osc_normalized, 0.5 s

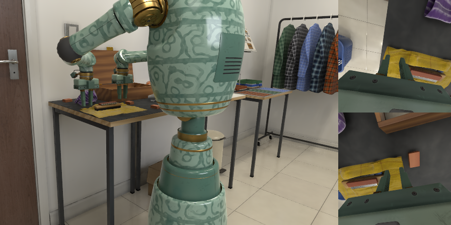R 509 -32 851, 0 1 -100, 1 -100 -1, 27. L 515 181 837, 0 0 -100, 0 -100 0, 27. Base. Camera -625 868 1094, 64 -73 -22, -75 -67 4

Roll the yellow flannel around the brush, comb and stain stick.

[-0.318, 0.026, 0.033, -0.013, -0.240, -0.001, -0.95, 0.048, -0.090, 0.144, -0.013, -0.095, 0.000, -0.82, 0.000, 0.000, 0.000]
